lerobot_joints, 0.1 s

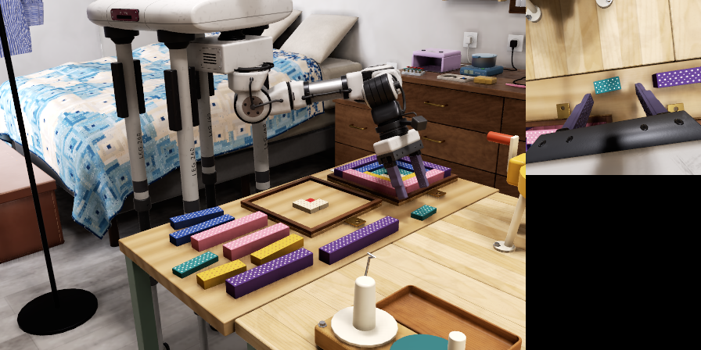R joints -45 97 80 108 102 85 -60, 798 -82 925, 42 -2 -91, -6 -100 0, 75. Torso joints 550. Camera 1337 -1129 1391, -64 68 -35, 74 68 -4
{"j1.pos": -45.0, "j2.pos": 96.7, "j3.pos": 80.4, "j4.pos": 107.9, "j5.pos": 102.2, "j6.pos": 84.7, "j7.pos": -60.1, "grip.pos": 68, "t1.pos": 550.4}

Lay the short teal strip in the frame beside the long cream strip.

{"j1.pos": -45.1, "j2.pos": 95.7, "j3.pos": 81.7, "j4.pos": 104.6, "j5.pos": 103.4, "j6.pos": 82.9, "j7.pos": -56.9, "grip.pos": 69, "t1.pos": 550.4}
